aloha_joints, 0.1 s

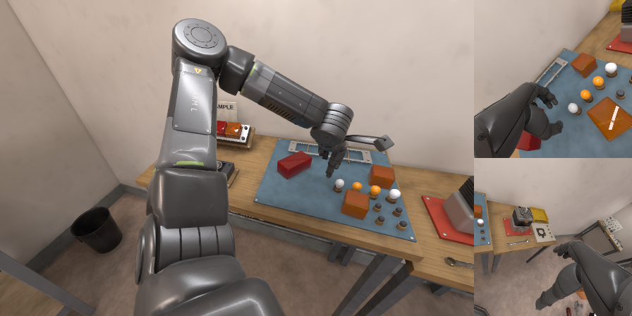R joints 122 26 -71 102 -96 107 -106, 433 -58 337, 0 0 -100, 100 0 0, 96, tips 15 -12 123, 21 106 124, 4 106 125, -13 107 122, -28 104 102. L joints -22 125 12 117 68 -53 91, 467 406 82, 0 0 -100, -84 -54 0, 34, tips 15 -22 124, 24 -72 126, 6 -71 125, -10 -40 66, -22 -39 59. Torso joints 247. Base. Head 69 36. Camera 65 84 485, 25 76 -61, 93 -36 -8
[-0.387, 2.181, 0.204, 2.038, 1.192, -0.920, 1.583, 0.36, 0.015, -0.022, 0.124, 0.024, -0.072, 0.126, 0.006, -0.071, 0.125, -0.010, -0.040, 0.066, -0.022, -0.039, 0.059, 2.132, 0.446, -1.232, 1.778, -1.667, 1.863, -1.850, 1.00, 0.015, -0.012, 0.123, 0.021, 0.106, 0.124, 0.004, 0.106, 0.125, -0.013, 0.107, 0.122, -0.028, 0.104, 0.102, 0.247, 0.000, 0.000, 0.000, 1.201, 0.621]

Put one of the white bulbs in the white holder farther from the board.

[-0.525, 2.261, 0.297, 1.976, 1.191, -0.889, 1.651, 0.36, 0.015, -0.022, 0.124, 0.024, -0.072, 0.126, 0.007, -0.072, 0.125, -0.010, -0.040, 0.066, -0.021, -0.039, 0.060, 2.132, 0.445, -1.232, 1.778, -1.666, 1.864, -1.848, 1.00, 0.015, -0.012, 0.123, 0.021, 0.106, 0.124, 0.004, 0.106, 0.125, -0.013, 0.107, 0.122, -0.028, 0.104, 0.102, 0.247, 0.000, 0.000, 0.000, 1.200, 0.621]
